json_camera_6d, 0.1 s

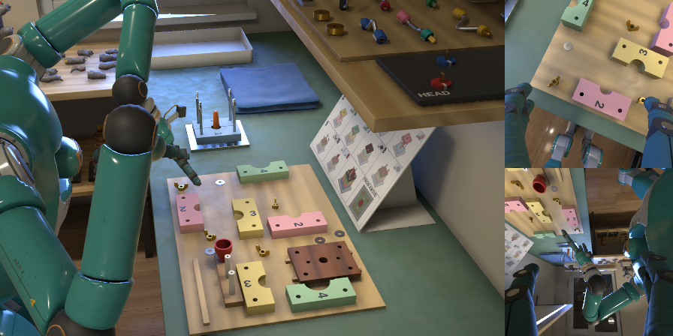R -193 -14 1077, -12 16 98, -99 9 -13, 126, tips 0 -75 146, 12 74 147, -12 74 147. L -167 -7 1443, 37 65 66, 52 44 -73, 126, tips 0 81 142, 12 -79 144, -12 -79 144. Base. Camera 877, 0 -86 -52
{"right": {"position": [-0.193, -0.014, 1.077], "rotation": [0.109, 0.983, -0.145, -0.987, 0.091, -0.131], "gripper": 0.126, "thumb": [0.000, -0.075, 0.146], "index": [0.012, 0.074, 0.147], "middle": [-0.012, 0.074, 0.147]}, "left": {"position": [-0.167, -0.007, 1.443], "rotation": [0.766, -0.620, 0.173, 0.524, 0.444, -0.727], "gripper": 0.126, "thumb": [0.000, 0.081, 0.142], "index": [0.012, -0.079, 0.144], "middle": [-0.012, -0.079, 0.144]}, "base": [0.000, 0.000, 0.000]}

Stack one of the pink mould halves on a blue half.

{"right": {"position": [-0.193, -0.015, 1.077], "rotation": [0.109, 0.984, -0.144, -0.987, 0.090, -0.130], "gripper": 0.126, "thumb": [0.000, -0.075, 0.146], "index": [0.012, 0.074, 0.147], "middle": [-0.012, 0.074, 0.147]}, "left": {"position": [-0.171, 0.022, 1.432], "rotation": [0.863, -0.505, -0.004, 0.285, 0.495, -0.821], "gripper": 0.126, "thumb": [0.000, 0.081, 0.142], "index": [0.012, -0.079, 0.144], "middle": [-0.012, -0.080, 0.143]}, "base": [0.000, 0.000, 0.000]}
